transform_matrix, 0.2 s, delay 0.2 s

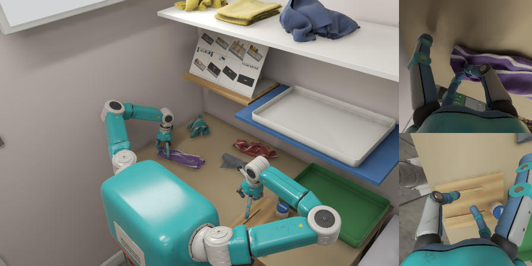R 369 -128 140, 9 26 -96, 58 -80 -16, 30, tips 0 -22 123, 96 0 108, 0 22 124, -96 0 109. L 394 510 22, -24 6 -97, 93 -28 -25, 1, tips 0 5 121, 75 0 122, 0 -9 121, -76 0 122. Base. Camera -340 -722 1153, 51 62 -59, 73 -68 -8
right matrix: 0.812 0.577 0.088 0.369 0.540 -0.800 0.261 -0.128 0.221 -0.165 -0.961 0.140; gripper: 0.030; thumb: 0.000 -0.022 0.123; index: 0.096 0.000 0.108; middle: 0.000 0.022 0.124; ring: -0.096 0.000 0.109
left matrix: 0.281 0.929 -0.239 0.394 0.960 -0.275 0.059 0.510 -0.011 -0.246 -0.969 0.022; gripper: 0.001; thumb: 0.000 0.005 0.121; index: 0.075 0.000 0.122; middle: 0.000 -0.009 0.121; ring: -0.076 0.000 0.122
base: 0.000 0.000 0.000

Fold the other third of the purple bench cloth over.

right matrix: 0.812 0.577 0.088 0.369 0.540 -0.800 0.261 -0.127 0.221 -0.165 -0.961 0.140
left matrix: 0.281 0.929 -0.239 0.394 0.960 -0.275 0.060 0.510 -0.010 -0.246 -0.969 0.025; gripper: 0.041; thumb: 0.000 0.029 0.123; index: 0.092 0.000 0.112; middle: 0.000 -0.030 0.123; ring: -0.091 0.000 0.112
